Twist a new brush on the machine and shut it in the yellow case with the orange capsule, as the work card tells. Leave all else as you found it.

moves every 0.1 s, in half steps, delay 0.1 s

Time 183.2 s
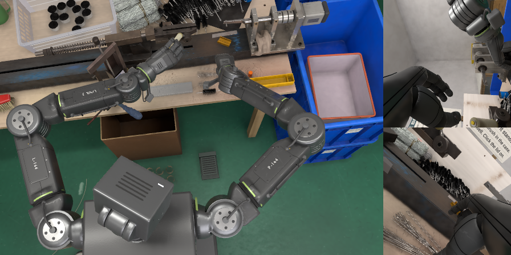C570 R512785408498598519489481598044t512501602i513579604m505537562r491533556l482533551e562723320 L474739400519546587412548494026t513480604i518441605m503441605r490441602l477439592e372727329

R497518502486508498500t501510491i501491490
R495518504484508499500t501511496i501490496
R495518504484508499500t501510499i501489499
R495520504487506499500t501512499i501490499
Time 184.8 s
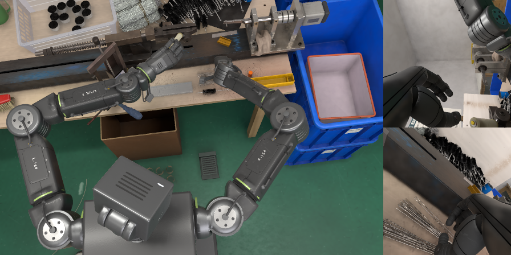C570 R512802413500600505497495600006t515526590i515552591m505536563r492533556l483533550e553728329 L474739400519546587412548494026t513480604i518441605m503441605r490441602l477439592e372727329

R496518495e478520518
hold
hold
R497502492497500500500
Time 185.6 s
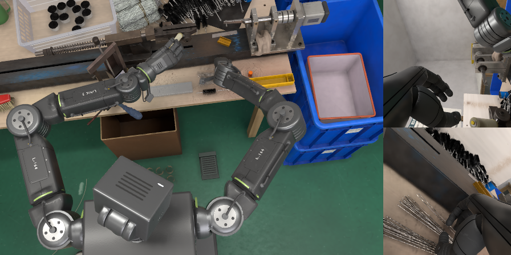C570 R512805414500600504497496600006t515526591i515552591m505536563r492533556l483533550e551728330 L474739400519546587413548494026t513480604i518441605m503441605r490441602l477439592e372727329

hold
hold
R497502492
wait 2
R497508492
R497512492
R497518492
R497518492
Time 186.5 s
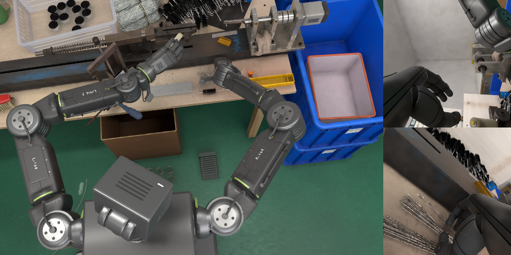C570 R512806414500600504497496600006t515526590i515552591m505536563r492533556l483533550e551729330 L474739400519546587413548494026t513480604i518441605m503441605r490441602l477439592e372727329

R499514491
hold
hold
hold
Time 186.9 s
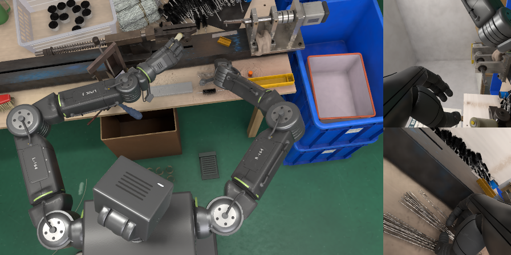C570 R512808414500600504497496600006t515526591i515552591m505536563r492533556l483533550e551730330 L474739400519546587412548494026t513480604i518441605m503441605r490441602l477439592e372727329

R497504492
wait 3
Rt500503500i500498500
R496502491t500505500i501495500
Rt500505500
Ri501495500
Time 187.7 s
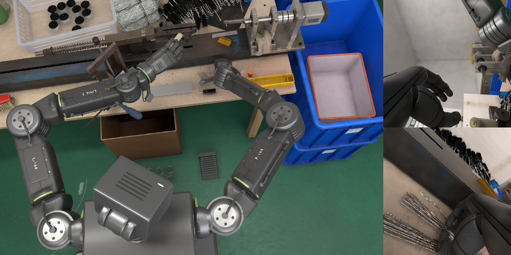C570 R512808414500600504497496600000t515530591i516549592m505536563r492533556l483533550e551730330 L474739400519546587412548494026t513480604i518441605m503441605r490441602l477439592e372727329

Rt500503500i500495500
Rt500499499i500499499m500500499
Rm500500498r500501498l500500499
Rt500502499i500499499m500500498r500500498l500500498
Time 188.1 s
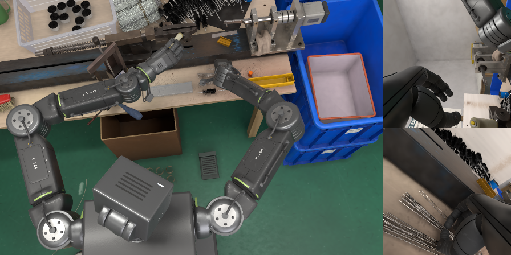C570 R512808414500600504497496600000t515530590i516547591m505537562r492534555l483533550e551730330 L474739400519546587413548494026t513480604i518441605m503441605r490441602l477439592e372727329

Ri500498500m500500498r500500498
Rt500502500m500500498r500500498
Rl500501499
Rr500501499
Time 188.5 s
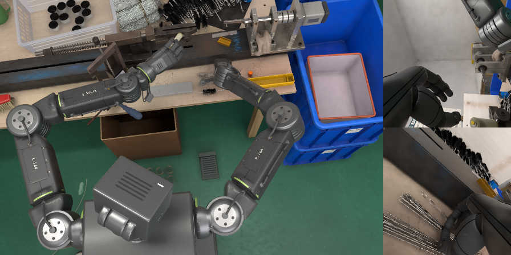C570 R512808414500600504497496600000t515531591i516546592m505537560r492534553l482533548e551730330 L474739400519546587413548494026t513480604i518441605m503441605r490441602l477439592e372727329

hold
hold
hold
R497502492
R497500492
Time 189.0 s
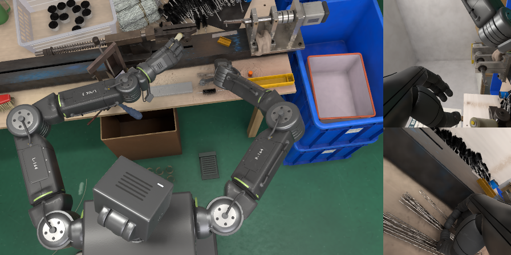C570 R512808414500600504497496600000t515531591i516546592m505537559r492534552l482534548e551730330 L474739400519546587413548494026t513480604i518441605m503441605r490441602l477439592e372727329

R497498492
hold
R496496491
R496492491
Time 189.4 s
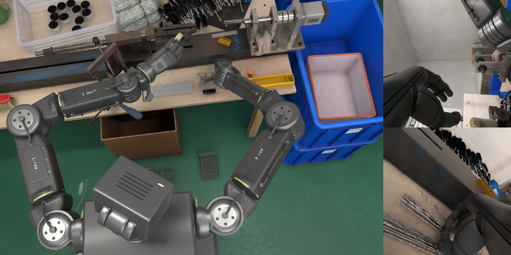C570 R512807414500600504497496600000t515531591i516546592m505537559r492534552l482534548e551730330 L474739400519546587413548494026t513480604i518441605m503441605r490441602l477439592e372727329

R496484491
R497476492
R497470492500500500500
R497462492503500500500
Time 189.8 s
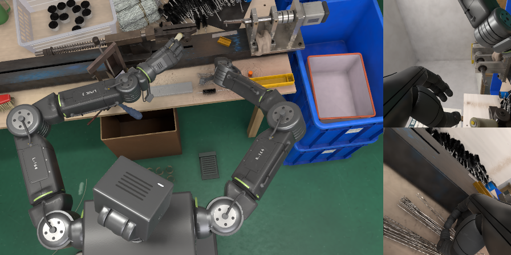C570 R512804414500600504497496600000t515531590i516546592m505537559r492534552l482534548e552728329 L474739400519546587413548494026t513480604i518441605m503441605r490441602l477439592e372727329

R495454494508500501500
R496450498520500503500e506498495
R496452501531500505500
R496456501541498505500
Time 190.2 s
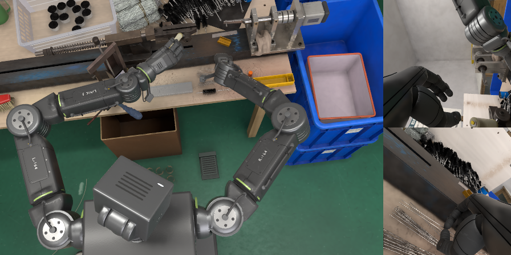C570 R512796415499599513497487599000t515531590i516546592m505537559r492534552l482534548e555726327 L474739400519546587413548494026t513480604i518441605m503441605r490441602l477439592e372727329

R494458502546498506500
R496458501549496507500
R495458504550496508500
R495458504550496508500
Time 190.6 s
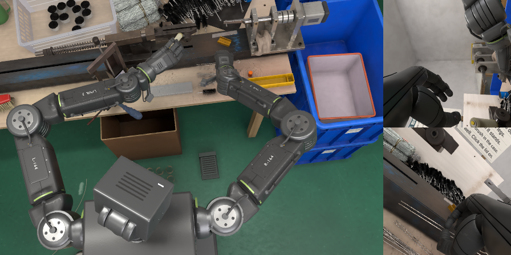C570 R512788417495592539497461592000t515531590i516546591m505537559r492534552l482534548e561731322 L474739400519546587412548494026t513480604i518441605m503441605r490441602l477439592e372727329

R494460505551498510500
R494460505551498510500
R494460505551498510500e503552493
R495460506550498508500e498550497
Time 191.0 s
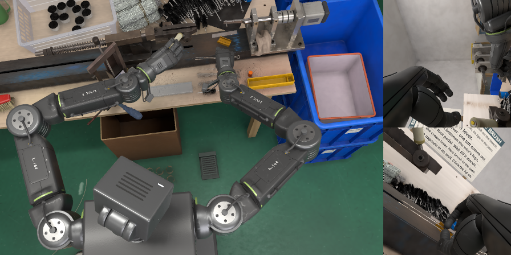C570 R511781419490578562498438578000t515531590i516545591m505537559r492534552l482534548e564739318 L474739400519546587412548494026t513480604i518441605m503441605r490441602l477439592e372727329

R493458507551498510500
R491460509551500510500
R493460510551500513500
R492460513551502513500
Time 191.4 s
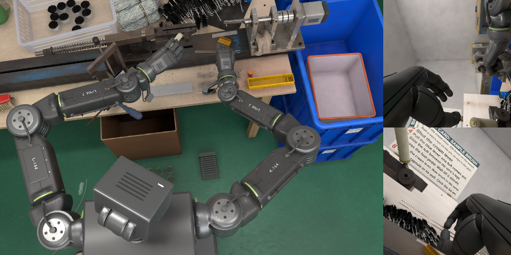C570 R511774422486558581502419558000t515531590i516545591m505537559r492534552l482534548e564745317 L474739400519546587412548494026t513480604i518441605m503441605r490441602l477439592e372727329

R491460514551504513500
R490460517549506514500e459542532
R488460518550506515500
R490460520550508515500
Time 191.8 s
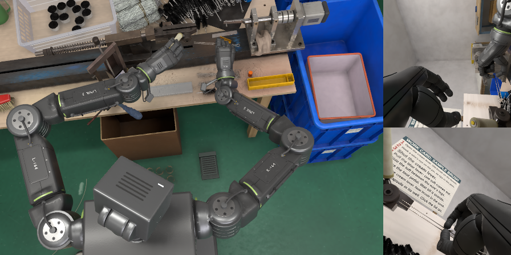C570 R510767426485533593510407535000t515531590i516545591m505537559r492534552l482534548e560751320 L474739400519546587412548494026t513480604i518441605m503441605r490441602l477439592e372727329

R488460518548508515500
R487464517545508515500
R482470516538506512500
R472480513527504507500
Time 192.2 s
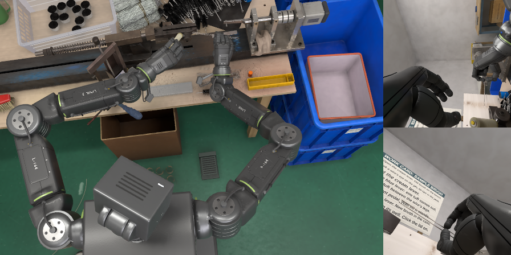C570 R508760429487508599518402510000t515531590i516545591m505537559r492534552l482534548e553756325 L474739400519546587412548494026t513480604i518441605m503441605r490441602l477439592e372727329

R464490511515502504500
R463498507
R468502503
R477502499
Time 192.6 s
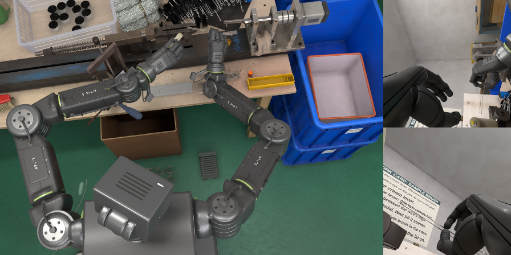C570 R503759432488501599520402503000t515531590i516545591m505537559r492534552l482534548e547758328 L474739400519546587413548493026t513480604i518441605m503441605r490441602l477439592e372727329

R488500497
hold
hold
hold
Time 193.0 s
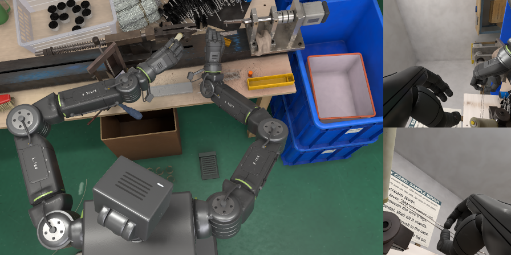C570 R502759432488501599520402503000t515531590i516545591m505537559r492534552l482534548e546758329 L474739400519546587412548494026t513480604i518441605m503441605r490441602l477439592e372727329

R496498495 L498500497
Re485510511 Le537500513
Re490516510 Le537502510
R498498497e493524510 Le537506510
R498498497e494528509 Le539508509
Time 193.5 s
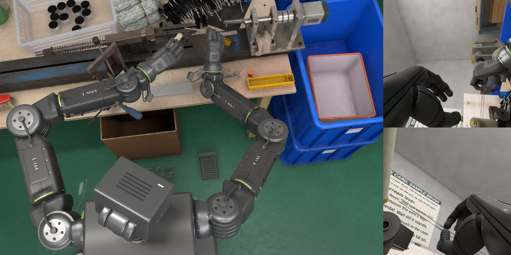C570 R502759432488501599520402503000t515531590i516545591m505537559r492534552l482534548e547759329 L474739400519546587413548493026t513480604i518441605m503441605r490441602l477439592e372727329

Re491526509 L496502495e537508510
Le537504510
hold
hold
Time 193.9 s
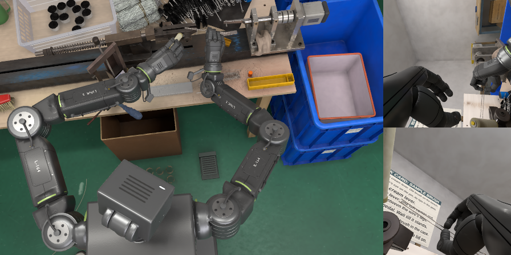C570 R502759432488501599520402503000t515531590i516545591m505537559r492534552l482534548e548762329 L474739400519546587413548494026t513480604i518441605m503441605r490441602l477439592e372727328

R496500495
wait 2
R496502498500496500500t500502499
R496504501499492498500
R495506506498486497500
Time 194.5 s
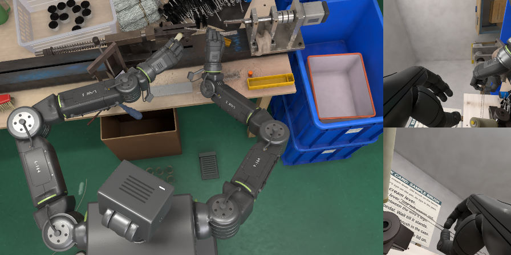C570 R502759432487501599520402504000t515532590i516545591m505537559r492534552l482534548e548762329 L474739400519546587413548494026t513480604i518441605m503441605r490441602l477439592e372727328

R494508509498480494500
R493510510496476495500
R494510509496476495500
R494508509496480495500
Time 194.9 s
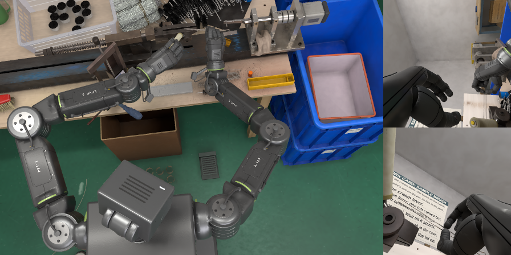C570 R501761435475503597517402507000t515532590i516546591m505537559r492534552l482534548e548761329 L474739400519546587412548494026t513480604i518441605m503441605r490441602l477439592e372727328

R495506506498484497500
R496504501498490497500
R495502496499494498500
R496500495
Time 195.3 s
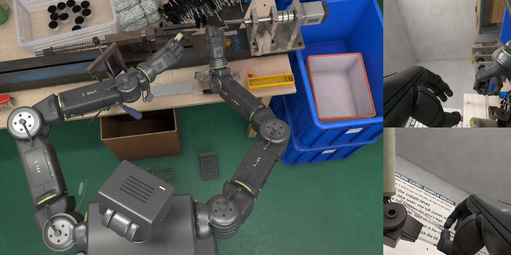C570 R501762436469505595515402510000t515532590i516546591m505537559r492534552l482534548e548760329 L474739400519546587413548494026t513480604i518441605m503441605r490441602l477439592e372727328

hold
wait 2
R496500495500502500500
R496498498500504503500
R497498502
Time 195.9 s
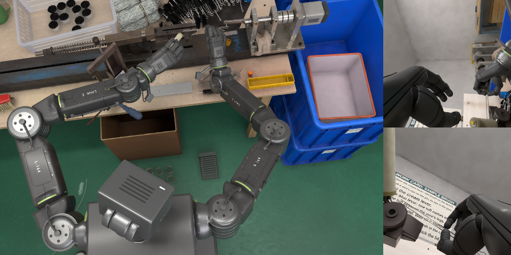C570 R501762436468505595514402510000t515532590i516546591m505537559r492534552l482534548e548760329 L474739400519546587413548494026t513480604i518441605m503441605r490441602l477439592e372727328

R496498505500504503500
R496500508500504500500
R496500508
R496500508
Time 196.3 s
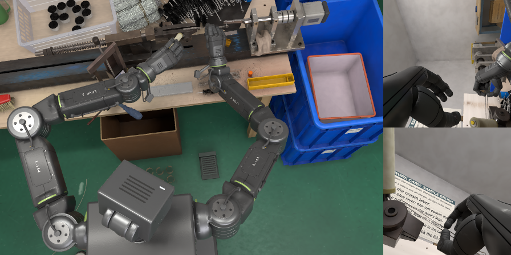C570 R501762438470505595516402510000t515532590i516546591m505537559r492534552l482534548e546761331 L474739400519546587413548494026t513480604i518441605m503441605r490441602l477439592e372727328

R495502506500500497500
R495506504501500492500
R494510499501500484500
R495510496502500482500
